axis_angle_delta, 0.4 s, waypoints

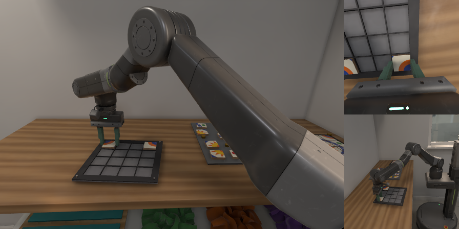R 594 465 30, 0 0 -100, 8 100 0, 47. Base. Camera -71 276 387, 94 -7 -34, -6 -100 3

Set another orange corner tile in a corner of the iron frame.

position: 0.0 0.0 -0.1; rotation: -0.38 -0.91 -0.18 0.1; gripper: 6.2
base: 0.0 0.0 0.0
